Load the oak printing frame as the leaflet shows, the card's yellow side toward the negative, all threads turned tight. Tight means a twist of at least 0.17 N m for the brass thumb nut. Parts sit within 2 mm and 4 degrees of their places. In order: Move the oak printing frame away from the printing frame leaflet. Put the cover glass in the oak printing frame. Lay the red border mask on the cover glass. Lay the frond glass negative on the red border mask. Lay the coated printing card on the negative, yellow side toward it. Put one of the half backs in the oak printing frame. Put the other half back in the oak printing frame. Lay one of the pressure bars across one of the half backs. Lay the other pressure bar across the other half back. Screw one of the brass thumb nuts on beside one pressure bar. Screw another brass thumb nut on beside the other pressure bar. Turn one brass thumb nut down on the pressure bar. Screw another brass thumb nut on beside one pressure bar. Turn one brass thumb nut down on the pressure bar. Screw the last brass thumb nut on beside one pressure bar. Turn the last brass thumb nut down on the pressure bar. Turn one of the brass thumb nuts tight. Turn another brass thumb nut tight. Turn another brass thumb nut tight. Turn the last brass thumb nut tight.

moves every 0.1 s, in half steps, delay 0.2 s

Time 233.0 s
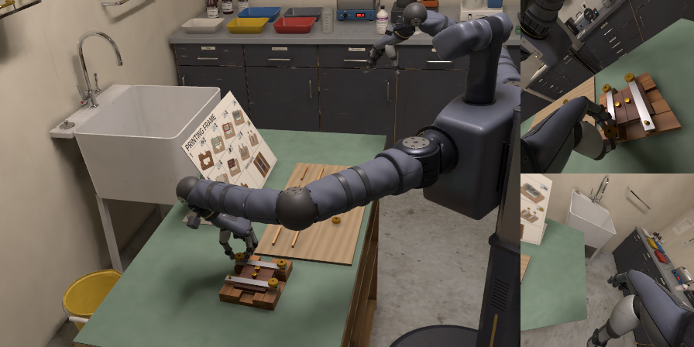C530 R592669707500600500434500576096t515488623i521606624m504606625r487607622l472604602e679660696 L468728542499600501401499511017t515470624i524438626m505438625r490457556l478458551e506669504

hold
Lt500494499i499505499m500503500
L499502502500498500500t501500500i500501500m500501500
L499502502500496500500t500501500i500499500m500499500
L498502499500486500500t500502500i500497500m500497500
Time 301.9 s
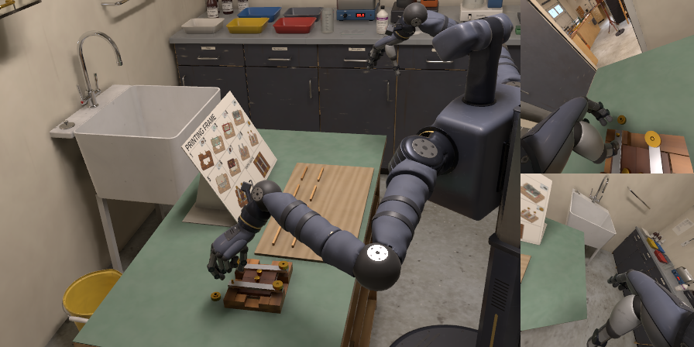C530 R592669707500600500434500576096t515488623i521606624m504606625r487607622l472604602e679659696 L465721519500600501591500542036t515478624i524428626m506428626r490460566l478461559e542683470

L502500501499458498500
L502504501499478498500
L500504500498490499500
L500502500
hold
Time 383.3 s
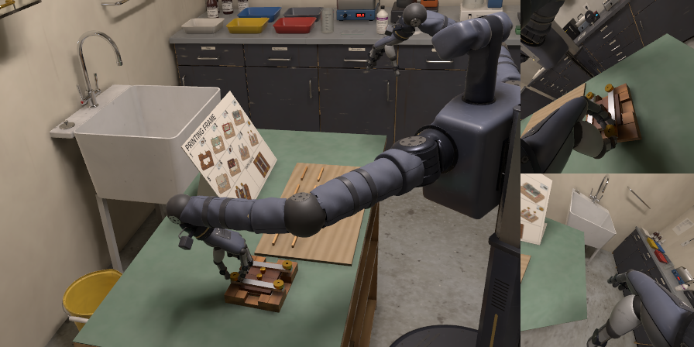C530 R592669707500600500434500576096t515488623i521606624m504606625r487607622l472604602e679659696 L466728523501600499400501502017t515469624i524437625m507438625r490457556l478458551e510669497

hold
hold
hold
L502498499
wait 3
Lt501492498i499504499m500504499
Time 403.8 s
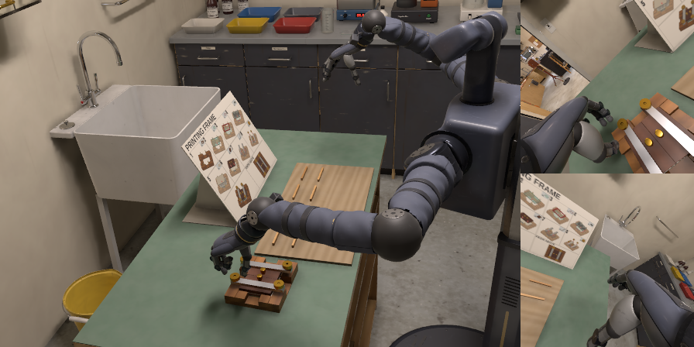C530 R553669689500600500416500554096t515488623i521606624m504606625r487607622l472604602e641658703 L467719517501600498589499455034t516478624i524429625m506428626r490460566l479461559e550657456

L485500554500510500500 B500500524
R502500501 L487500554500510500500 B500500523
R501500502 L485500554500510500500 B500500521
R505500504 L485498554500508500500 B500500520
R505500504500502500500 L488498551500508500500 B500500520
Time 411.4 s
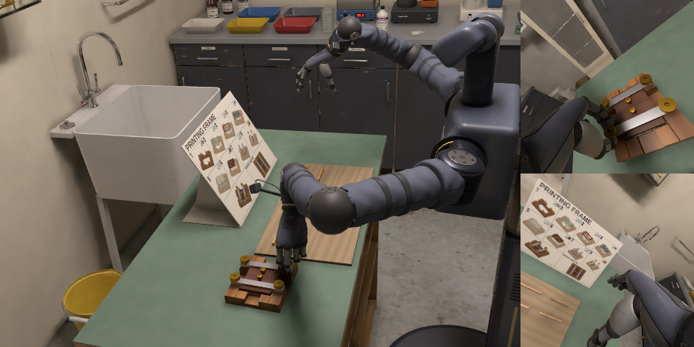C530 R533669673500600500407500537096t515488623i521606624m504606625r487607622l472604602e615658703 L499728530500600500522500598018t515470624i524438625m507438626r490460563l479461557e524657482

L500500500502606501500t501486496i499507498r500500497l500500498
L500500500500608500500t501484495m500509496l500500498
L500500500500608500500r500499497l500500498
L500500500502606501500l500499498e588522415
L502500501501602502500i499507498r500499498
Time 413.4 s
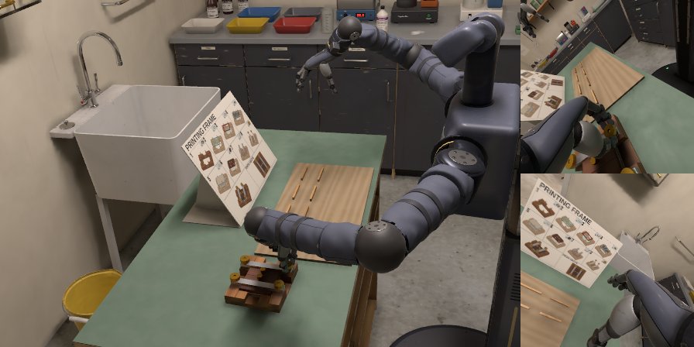C530 R533669673500600500407500537096t515488623i521606624m504606625r487607622l472604602e615658703 L499728530500600501453500412017t515470625i524438625m506438626r489457556l478458551e543662457

L499500502498610499500e442490575
L499500502498608499500e450480573
L500500500498574499500
L500500500
L501500498498506501500t499486495m500507497
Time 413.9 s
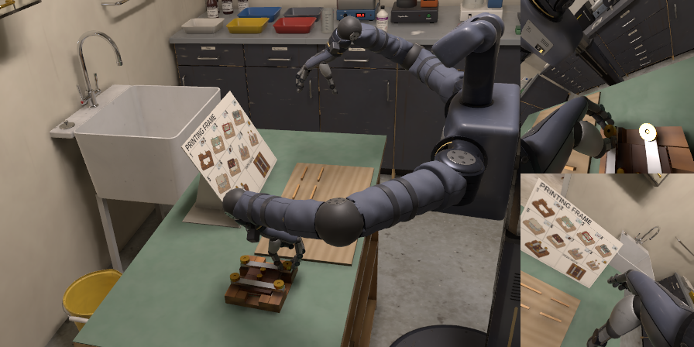C530 R533669673500600500407500537096t515488623i521606624m504606625r487607622l472604602e615659703 L499728530500600501401500490017t515470625i524438625m506438626r489457556l478458551e527660476

L501500498t498489497i499506498m500506498
Lt499491497i499505498m500505498
Lt500496499i500502499m500503499
Lt501500500i500499500m500500499
L500500500500496500500t501502500i500498500m500499499
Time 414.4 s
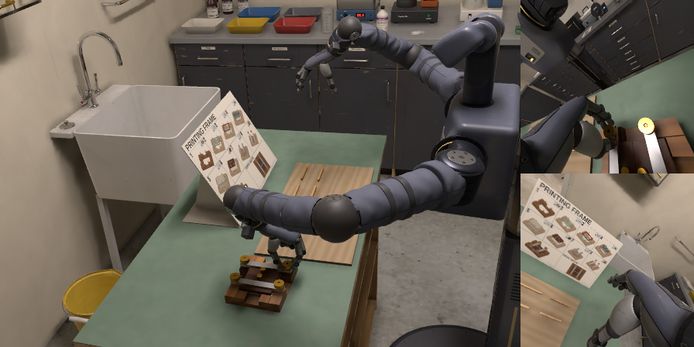C530 R533669673500600500407500537096t515488623i521606624m504606625r487607622l472604602e615659703 L499728530500600500400500496018t514470624i524438625m506437626r489457556l478458551e525660478

L500500500500490500500t501503500i500497500m500497500
L501498498500458500500t500504500i500496500m500496500
L501496498500420500500t500506500i500494500m500493500r500501502l500501503e532500451
L501496498500398500500t500504500m500495500r500502506
L501498498500392500500r500500505l501502506
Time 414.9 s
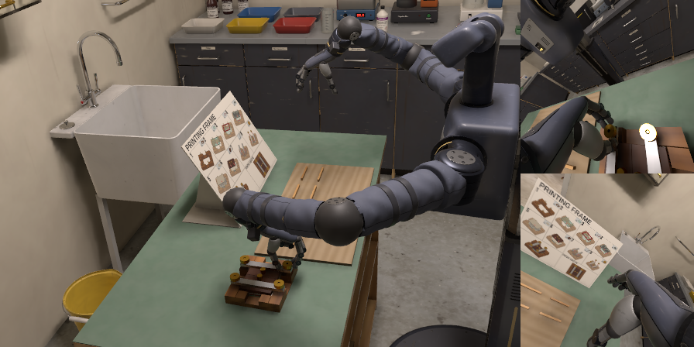C530 R533669673500600500407500537096t515488623i521606624m504606625r487607622l472604602e615659703 L499728530500600500404500474026t515474625i524433625m506433626r489457556l478458551e527660476

L501498498502392501500r500500503l501501503e569506426
L500498500502392501500r500500502l500500503
L502498501502394501500r500500502l500500502
L502500501502396501500r500500502
L500498500502404501500r500500502
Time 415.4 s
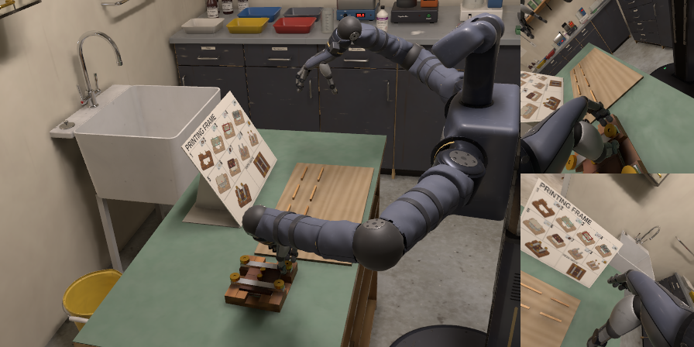C530 R533669673500600500407500537096t515488623i521606624m504606625r487607622l472604602e615659703 L499727530500600499470499405033t515478625i524429625m506429626r490459563l478460557e542662458

L500498500502416501500l501500501
L501500502499422502500r500501501
L501500502500424500500
L501498502500426500500r500501501l500501501
L500498500500426500500
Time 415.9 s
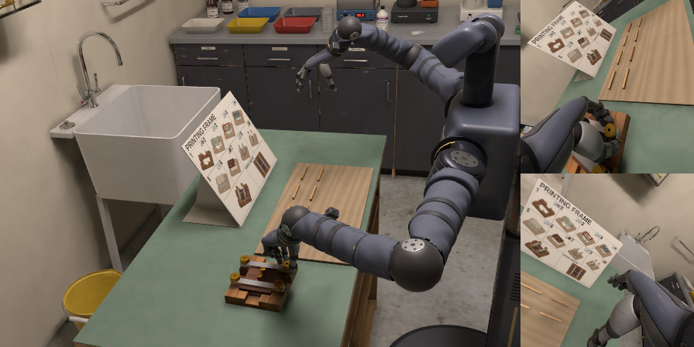C530 R533669673500600500407500537096t515488623i521606624m504606625r487607622l472604602e615659703 L499728530500600499550499413034t515478625i524429625m506429626r490459565l479460559e557666447

L500500500500422500500
L500500500500420500500
L498500501499416502500
L498500501499408502500
L499500502498400499500e411474564
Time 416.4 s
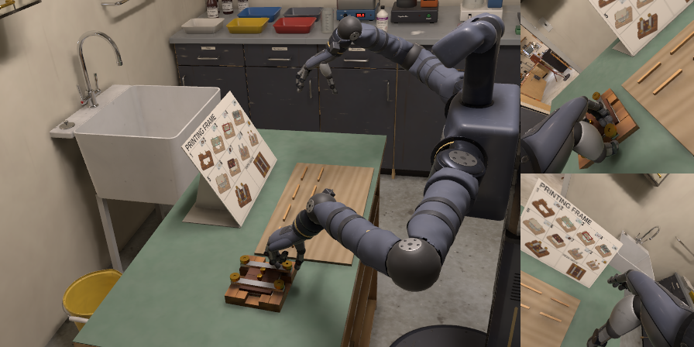C530 R533669673500600500407500537096t515488623i521606624m504606625r487607622l472604602e615659703 L500727530501600500595499467034t515478625i524429625m506429626r490460566l478461560e556666447

L499500502498394499500
L498500501498392499500e408476591
L500502500499392498500e420480592
L501500498499390498500
L502502501497390497500e446490580
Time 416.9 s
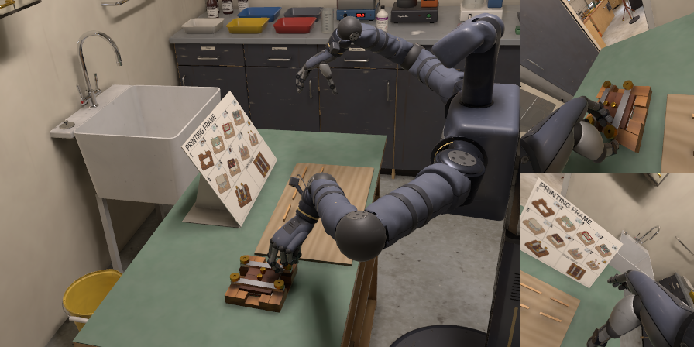C530 R533669673500600500407500537096t515488623i521606624m504606625r487607622l472604602e615659703 L499728530499600501582500558034t515478625i524429625m506429626r490460566l478461560e535661464

L502504501497406497500e460480568
L500500500499446498500
L502500501499482498500
L502502499
L501500498500500500500
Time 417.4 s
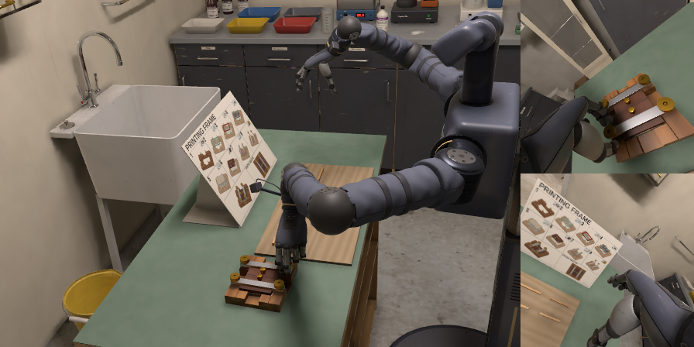C530 R533669673500600500407500537096t515488623i521606624m504606625r487607622l472604602e615658703 L499728530500600500520500598034t515478625i524429625m506429626r490460566l478461560e524657481

L500500500
hold
hold
hold
Lt500494500i500504500m500506500
hold
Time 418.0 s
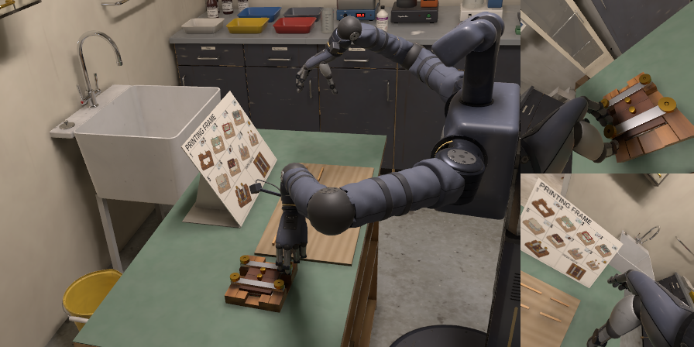C530 R533669673500600500407500537096t515488623i521606624m504606625r487607622l472604602e615658703 L499728530500600500520500598034t515478625i524429625m506429626r490460566l478461560e523658482

Lt500494500i500504500m500506500
Lt500495500i500504500m500506500
Lt500500499i500504500m500506500
Li500505500m500501499
Lt500501500i500505500
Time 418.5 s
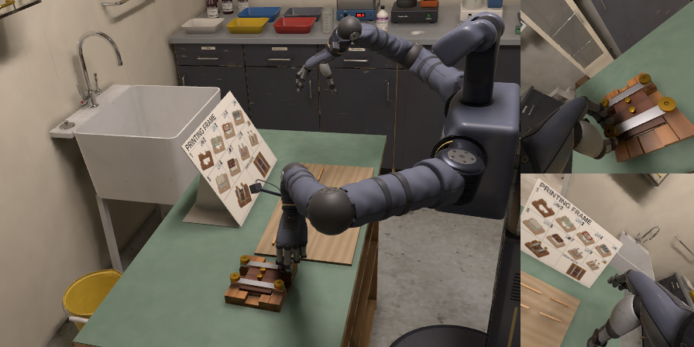C530 R533669673500600500407500537096t515488623i521606624m504606625r487607622l472604602e615658703 L499728530500600500520500598021t515472625i524435625m506437626r490460566l478461560e523658482

Lt500497500i499500500m500503499
Lt501491498i499501499m500506499r500500498l501499498
Lt501489497i499502498m500507498r500500497
L500500500500514500500t501489497i499505498l501500497
L500500500500554500500m500507497r500500497l501500497e515488475
L500500500500590500500r500500497
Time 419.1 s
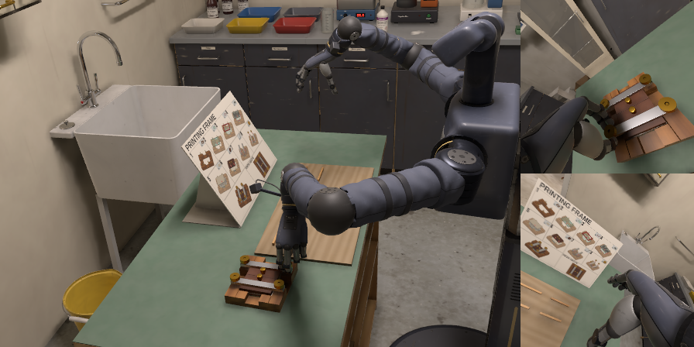C530 R533669673500600500407500537096t515488623i521606624m504606625r487607622l472604602e615658703 L499728530500600500520500598019t515471624i524437625m506438626r490460564l479460558e524658482

L500498500500606500500t500489497r500500497l500500498
L500498500502608501500t500487497i500506499r500499497l500500498e561504417
L500500500502608501500t499486496m500508497l500500498
L502500501500606500500t499485496r500499497l500499498
L502498501500604500500i499506498l500499498
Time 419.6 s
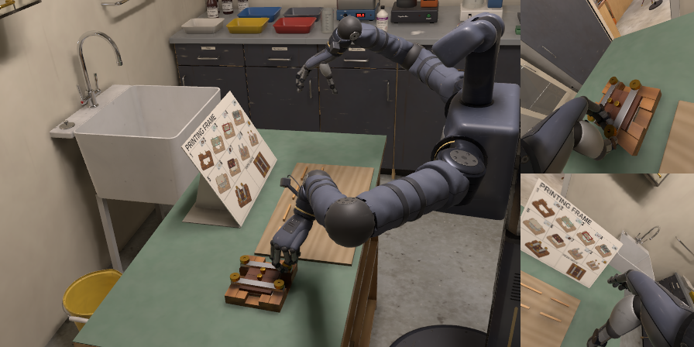C530 R533669673500600500407500537096t515488623i521606624m504606625r487607622l472604602e615658703 L499728530501600500583499556018t516471624i524438625m506439625r490460560l479460554e533657468

L502500501502600501500r500499498
L501500498502590501500l500499499
L502500499502582501500
L502500499502576501500i498507498r500499499l500499499
L501500498502574499500
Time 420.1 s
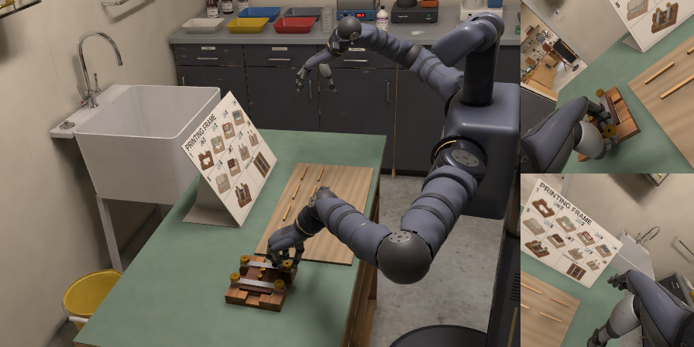C530 R533669673500600500407500537096t515488623i521606624m504606625r487607622l472604602e615658703 L499728530500600499594499466017t516470624i524437625m507438626r490458557l478459552e554664449

L501500498501572498500
L500500500500572500500
L498500499501574498500
L498500499501576498500
L498500499501584498500
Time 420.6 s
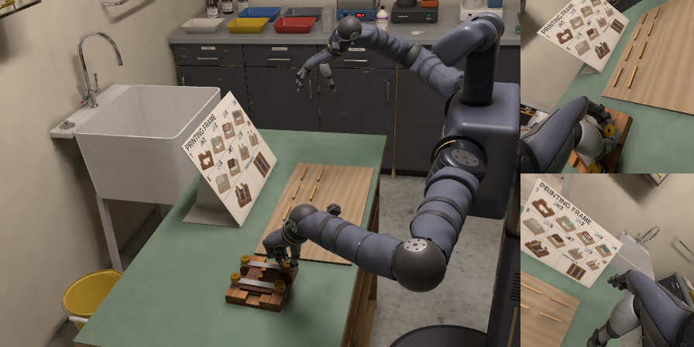C530 R533669673500600500407500537096t515488623i521606624m504606625r487607622l472604602e615658703 L500728530499600499550500414017t516470624i523437625m507439626r490458556l478458551e558666447

L500500500501596498500
L500500500501606498500
L500500500501610498500
L499498502501610498500e424490572
L499498502500610500500t498486496i499507498m499508497r499499500
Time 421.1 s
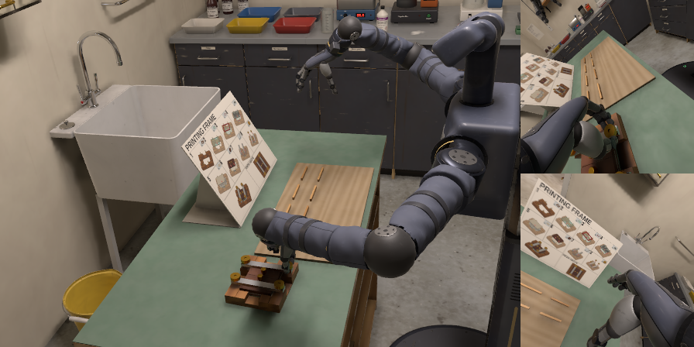C530 R533669673500600500407500537096t515488623i521606624m504606625r487607622l472604602e615658703 L499728530499600500470500405017t516470624i523437625m507439626r490458556l478458551e545663455

L499498502498610499500e437486578
L499500502498610499500
L498498501498588499500e460486561
L500498500496546499500
L500498500496514499500t497487496
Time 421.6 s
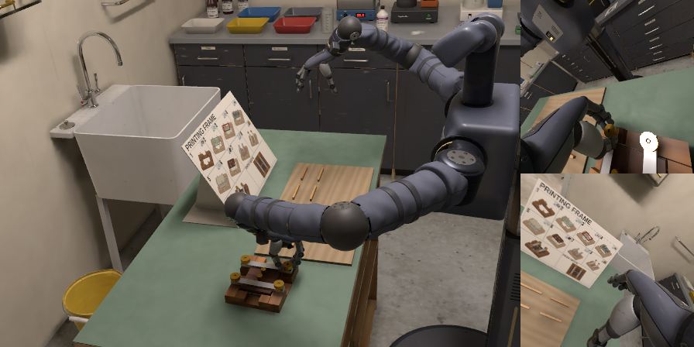C530 R533669673500600500407500537096t515488623i521606624m504606625r487607622l472604602e615658703 L499728530499600501403500476017t516470624i524437625m506439626r489457556l478458551e528660474

hold
hold
L500498500500500500500
Lt499489497i499506498m500507497
Lt499496499i500502499m500503499
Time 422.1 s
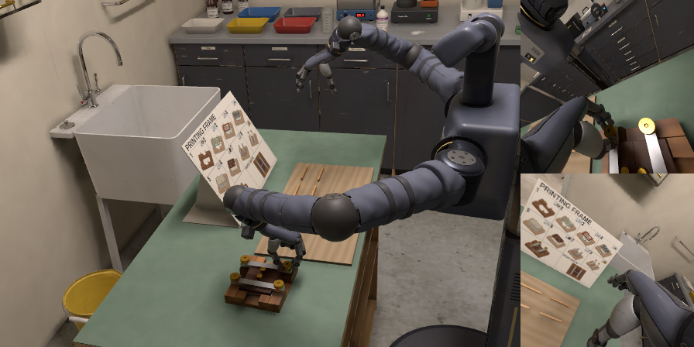C530 R533669673500600500407500537096t515488623i521606624m504606625r487607622l472604602e615659703 L499728530500600500400500496017t515470624i524437625m506438626r489457556l478458551e525659479

L500498500500498500500t500501500i500499500m500499500
L500500500500496500500t500502500i500498500m500498500
L500500500500490500500t500503500i500497500m500497500
L500498500500456500500t500504500i500496500m500496500
L501496498500416500500t500505500i500494500m500492499r500500503l500501501e536504446
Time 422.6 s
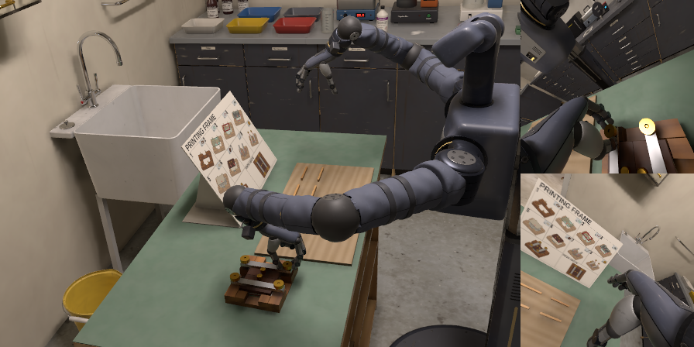C530 R533669673500600500407500537096t515488623i521606624m504606625r487607622l472604602e615659703 L499728530500600500400500494022t515472624i524435625m506436626r489457556l478458551e525659478

L501496496500396500500t500503500i500496500m500494499r500500504l501502505
L501498498500392500500r500502507l501501504e563504424
L502498501500392500500r500502504l500500504
L502498501502392501500r500501502l500501504
L500500500502394501500r500500502l501501504
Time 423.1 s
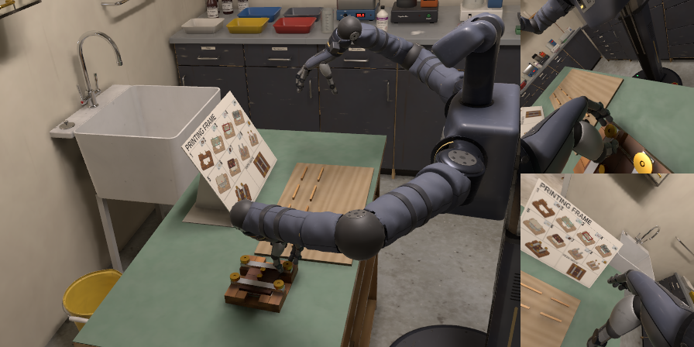C530 R533669673500600500407500537096t515488623i521606624m504606625r487607622l472604602e615659703 L499727530500600499436500423033t515477624i524429625m506429625r490458562l478460555e535661465

L501500498502396501500
L502500501502404501500r500500502
L502500501500416500500
L502500501500422500500r500501501
L501498502499424502500
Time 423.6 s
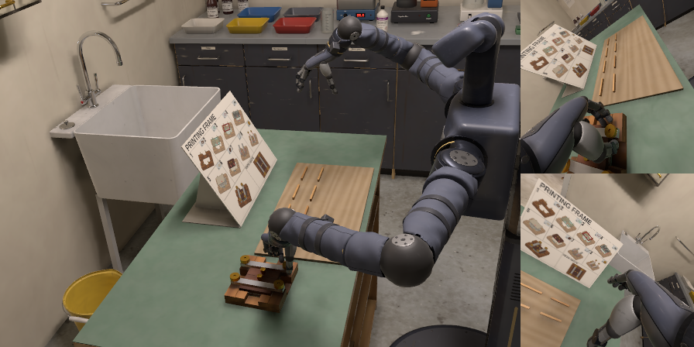C530 R533669673500600500407500537096t515488623i521606624m504606625r487607622l472604602e615658703 L499727530501600500525500403033t515477624i524429625m506429625r490459565l479461559e553665449

L501498502500426500500r500501501
L500500500500426500500
L500500500500422500500
L499500502499420502500
Re500502500 L498500501499416502500e450482530
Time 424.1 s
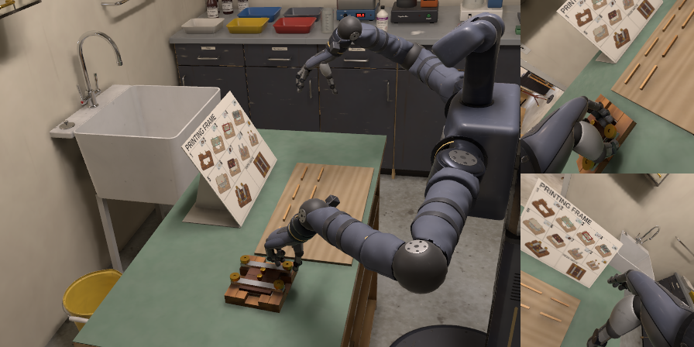C530 R533669673500600500407500537096t515488623i521606624m504606625r487607622l472604602e615658703 L500727530501600500581499442033t515477624i524429625m506429625r490460566l479461559e559666446

L498500501500406500500
L498498501500398500500e410468568
L499500502498394499500
L498500499498392499500
L500502500497392497500
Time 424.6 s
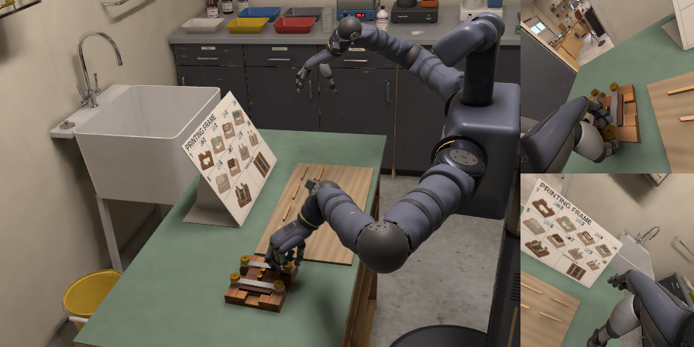C530 R533669673500600500407500537096t515488623i521606624m504606625r487607622l472604602e615659703 L499727530500600501597500524033t515477624i524429625m506429625r490460566l479461559e544662456

L501502498497392497500e436494588
Re504498501 L502504501499392498500
L502502501499408498500e464490561
L502500501499448498500
hold
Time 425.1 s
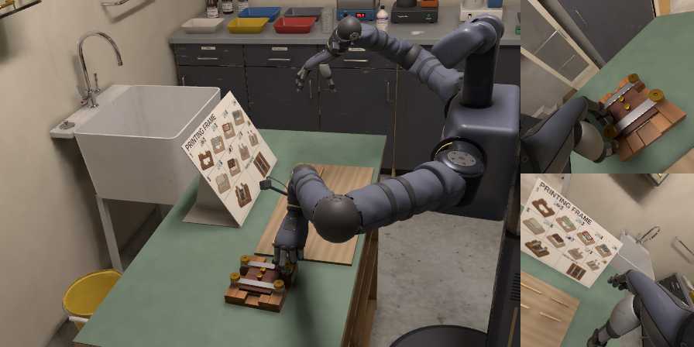C530 R533669673500600500407500537096t515488623i521606624m504606625r487607622l472604602e615659703 L499728530499600501534499594033t515477624i524429625m506429625r490460566l479461559e526659477

hold
hold
L500500500
hold
hold
hold
